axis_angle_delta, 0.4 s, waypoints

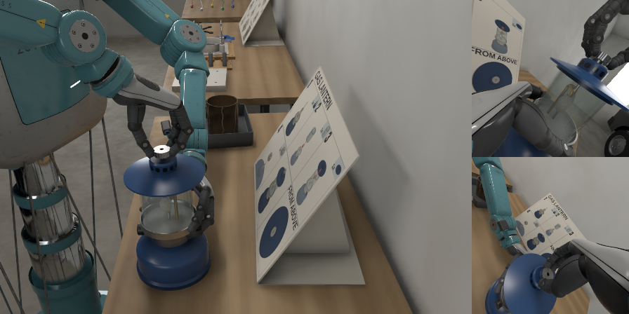R 462 -119 250, -1 0 -100, 67 74 -1, 20, tips 16 31 124, 24 65 125, 7 66 125. L 464 -117 106, -16 -95 -26, -99 17 1, 95, tips 15 11 123, 22 -104 124, 4 -95 126. Base. Camera 858 -667 608, -37 79 -49, 91 42 -2

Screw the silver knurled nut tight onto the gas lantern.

right position: 0.1 -0.1 -0.1; rotation: -0.01 0.00 -1.00 34.3; gripper: 0.5; thumb: 0.1 1.3 -0.4; index: -0.1 -0.5 -0.1; middle: -0.1 -0.7 -0.2
left position: 0.0 0.0 0.0; rotation: -0.03 -0.84 0.55 0.1; gripper: 8.0; thumb: 0.0 -1.2 0.2; index: -0.3 2.5 0.3; middle: 0.2 0.2 0.0
base: 0.0 0.0 0.0
